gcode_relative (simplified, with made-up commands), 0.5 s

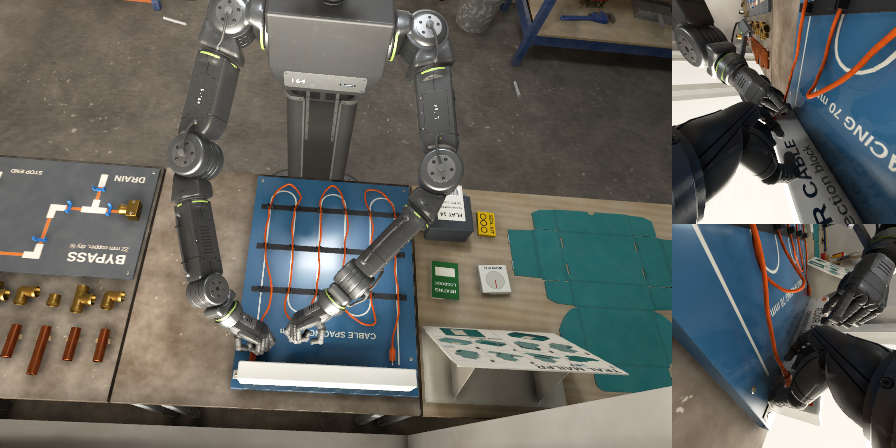R 699 -121 41, 59 1 -81, -2 100 1, 13, tips 14 22 90, 14 58 91, 6 36 62, -8 34 53, -18 33 48. L 686 -6 85, 71 0 -70, 0 100 0, 13, tips 14 -21 91, 15 -57 91, 5 -37 62, -8 -34 55, -18 -33 50. Base. Camera 915 -16 1137, -46 6 -89, -3 100 9

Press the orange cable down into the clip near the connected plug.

T1 G91 G1 X-35.8 Y0.4 Z32.8 A-0.4 B2.5 C-0.5 S13.1
T1 M100 (ring) 0.0 -0.1 1.4
T1 M100 (little) 0.3 -1.2 2.9
T2 G91 G1 X0.0 Y-0.1 Z0.2 A0.0 B0.0 C0.0 S12.8
